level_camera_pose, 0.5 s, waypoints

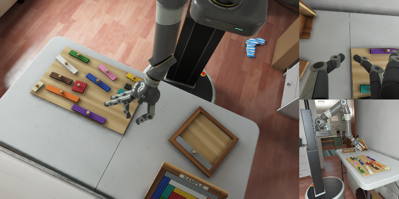R 28 905 341, -32 80 -50, -88 -6 46, 25, tips 0 -25 176, 30 122 159, 0 23 179, -30 122 159. Camera 1015, 9 90 42, 99 -10 0
R507726335468580450412494546025t500500500i500500500m500500500r500500500

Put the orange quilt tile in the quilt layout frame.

R463726355463581454416493554025i500503497r500503497
